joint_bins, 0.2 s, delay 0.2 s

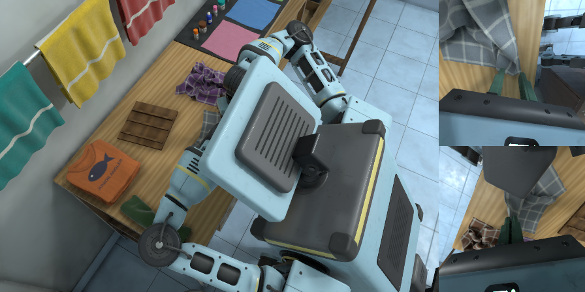R joints 141 44 -78 123 107 -103 -51, 430 -177 905, 7 -1 -100, 74 67 4, 3. L joints 138 11 -84 110 102 -94 -10, 398 -20 848, 0 0 -100, -94 34 -1, 30. Torso joints 230. Base. Camera 217 372 1811, 21 -43 -88, -91 -41 -2

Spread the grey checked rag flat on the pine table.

128 128 128 128 128 128 128 9 128 129 127 128 129 129 154 70 128 128 128 128
